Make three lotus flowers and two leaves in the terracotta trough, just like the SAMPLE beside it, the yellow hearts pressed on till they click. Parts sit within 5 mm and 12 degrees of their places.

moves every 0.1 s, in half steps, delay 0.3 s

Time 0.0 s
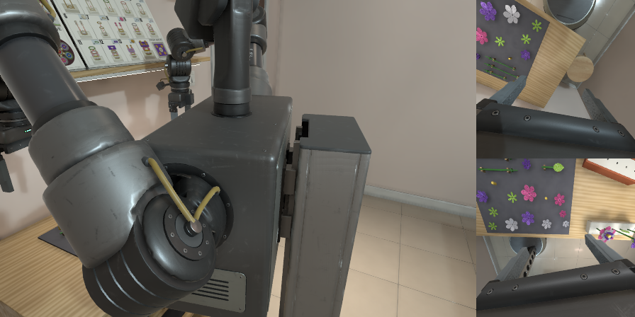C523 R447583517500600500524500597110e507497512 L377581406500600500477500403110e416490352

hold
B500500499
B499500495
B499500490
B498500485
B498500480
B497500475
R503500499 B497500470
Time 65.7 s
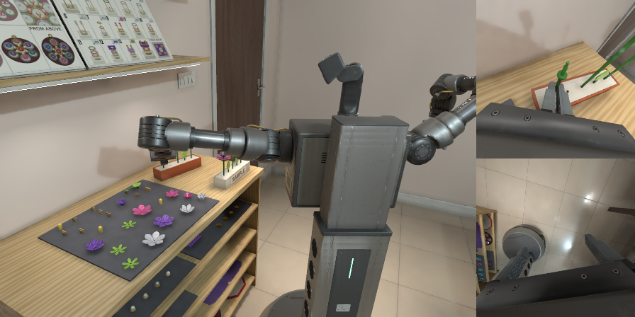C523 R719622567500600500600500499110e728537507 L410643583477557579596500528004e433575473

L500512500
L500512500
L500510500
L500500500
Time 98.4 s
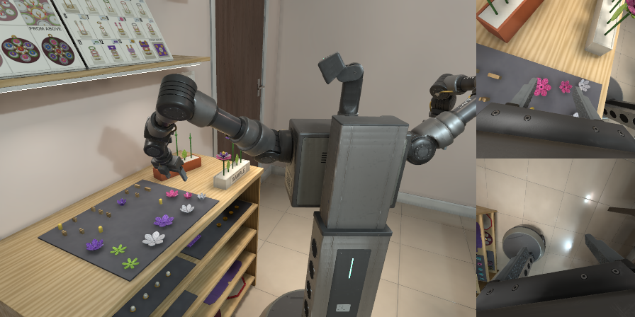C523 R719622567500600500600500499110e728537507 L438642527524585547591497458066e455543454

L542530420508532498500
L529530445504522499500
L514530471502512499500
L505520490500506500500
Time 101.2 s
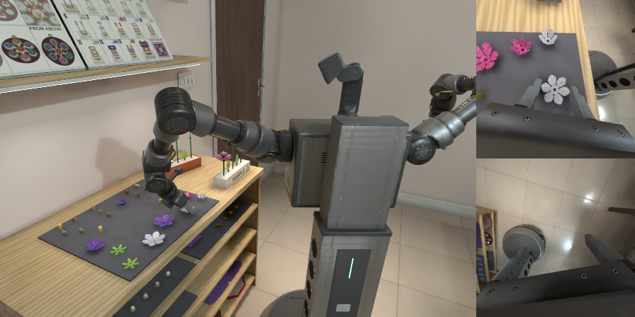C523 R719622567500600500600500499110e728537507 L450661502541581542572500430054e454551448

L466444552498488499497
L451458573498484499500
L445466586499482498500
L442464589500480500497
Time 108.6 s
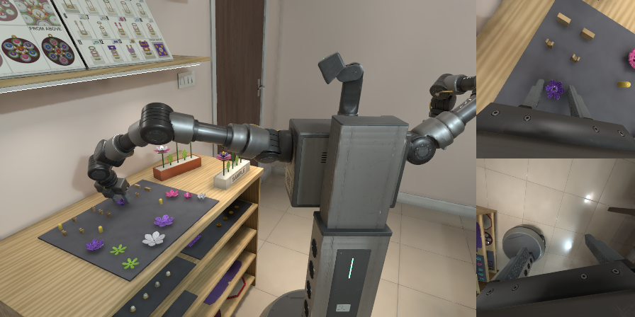C523 R719622567500600500600500499110e728537507 L383660515510588546598500480045e436566469

hold
L500500500500500500497
hold
hold
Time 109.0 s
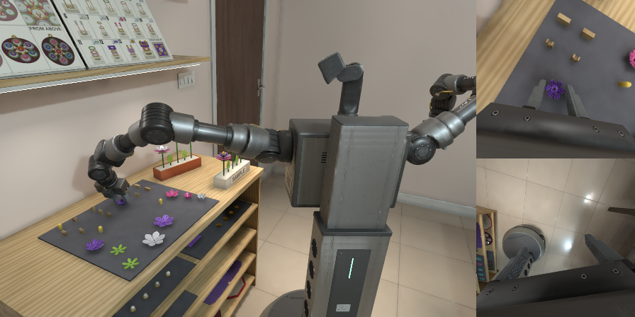C523 R719622567500600500600500499110e728537507 L383660515509588546598500480038e437566469

L500496500500500500497
L500478500
L503456503
L515438521500494500497
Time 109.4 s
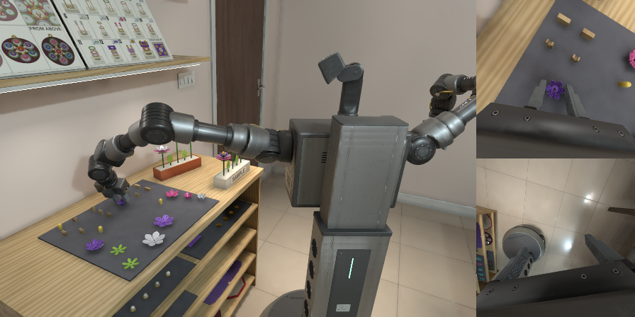C523 R719622567500600500600500499110e728537507 L383660515509588546598500480036e437566469

L529430546500488500500
L544434568499482498500e526450490
L552444582499478498497
L554450588500476500500
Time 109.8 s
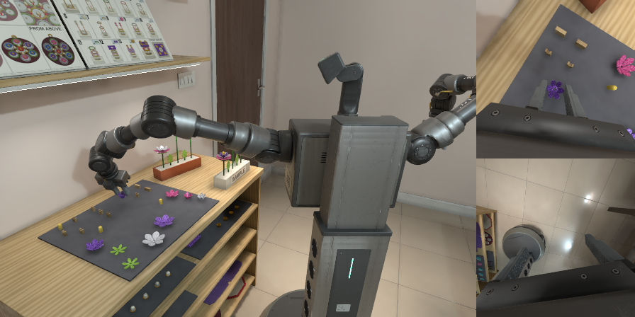C523 R719622567500600500600500499110e728537507 L384651518508588546599500483033e439561468

L554452588500476500500
L554450586500478500500
L554448588500478500497
L556448587500476500500
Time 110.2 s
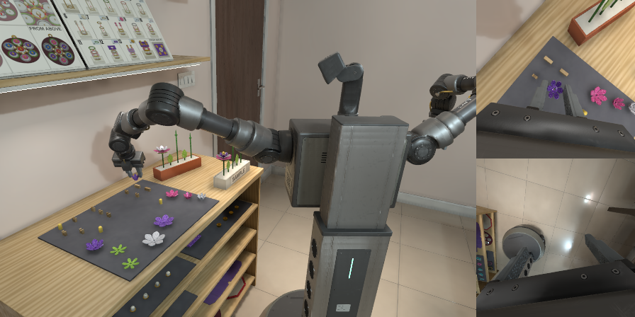C523 R719622567500600500600500499110e728537507 L395639535501589546600500498031e444551467

L556450587502476499500
L552450582502478499500
L548454573502480499497
L531472560502486499500
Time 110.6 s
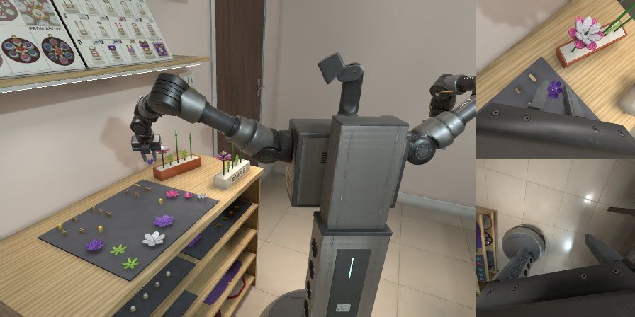C523 R719622567500600500600500499110e728537507 L406629552493589545599500515029e446545471

L514490544500492500500
L501502525
hold
L500500500502500499497
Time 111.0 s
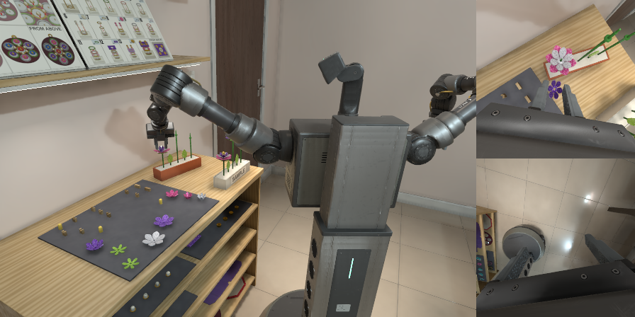C523 R719623567500600500600500499110e728537507 L415621566487588545596500527027e447540478

L501498498502500499496
L501500498500500500508
hold
L499500504500500500508
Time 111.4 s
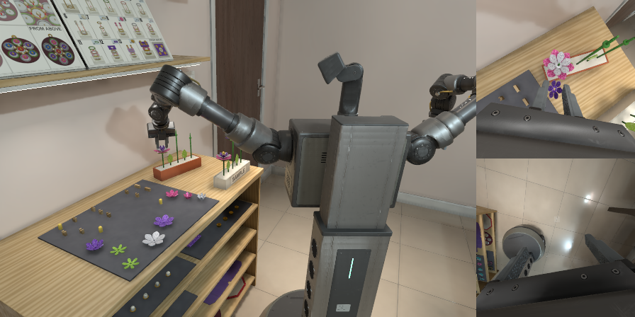C523 R719622567500600500600500499110e728537507 L415621569487588545596500528026e446540481

L494500521
L489500539
L485502553
L482504558
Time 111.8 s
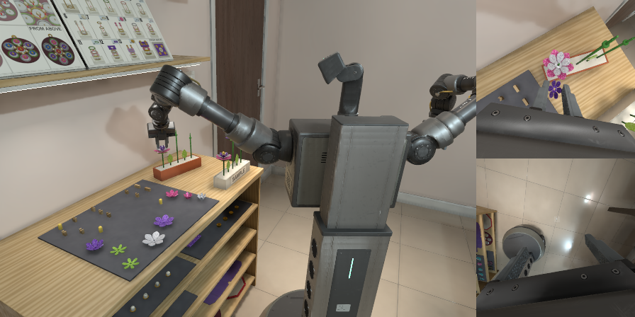C523 R719622567500600500600500499110e728537507 L414621569487588545596500528025e446540481

L485506546
L490504530
L496504516
L498504507
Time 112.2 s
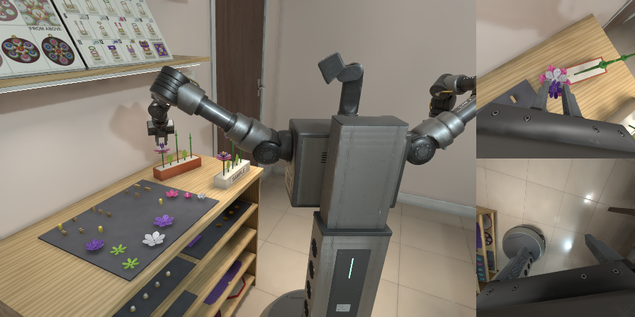C523 R719622567500600500600500499110e728537507 L411622580487589545596500528025e444542490

L499506502
L500508500
hold
L500502500
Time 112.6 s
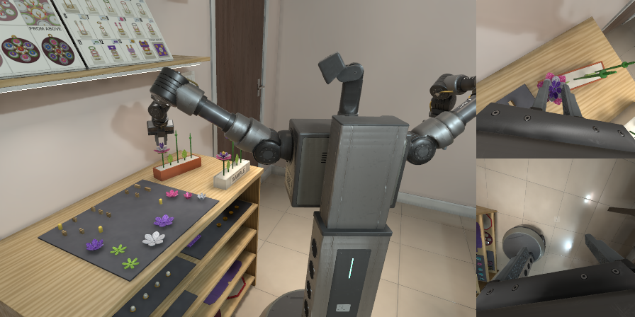C523 R719622567500600500600500499110e728537507 L411623583487588545596500528025e443543495

L500500500
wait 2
L500504500
L500506500500500500520
L500506500
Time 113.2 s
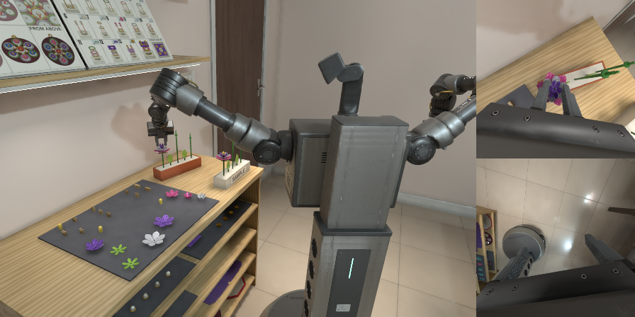C523 R719622567500600500600500499110e728537507 L411624583487588545596500528025e442544495

hold
hold
L501498498
L505488484
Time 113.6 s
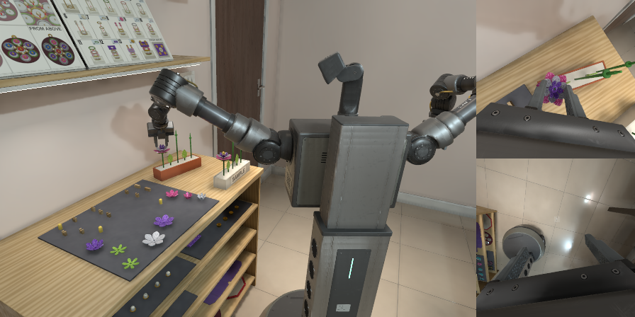C523 R719622567500600500600500499110e728537507 L410625583487588545596500528041e442544495

L510482464500498500500
L517492438500494500500
L519512419502488501497
L518536409502480501500
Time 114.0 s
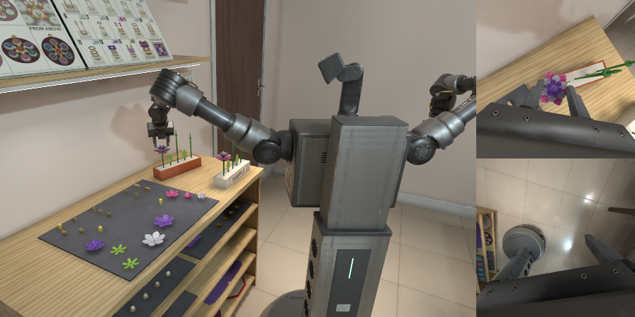C523 R719622567500600500600500499110e728537507 L411624582487588545596500528045e442544494

L513550406500476500500
L512556402498474499497
L511554400498474499500
L511552398498474499497
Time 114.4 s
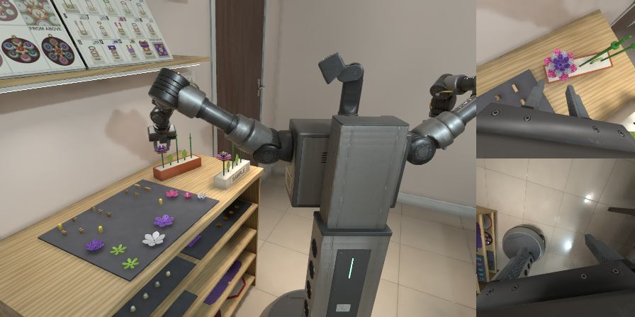C523 R719622567500600500600500499110e728537507 L414626567482587545593500536042e445543479

L511550398498474499500
L511550400499474498497
L511548400499474498500
L510544403498474501497
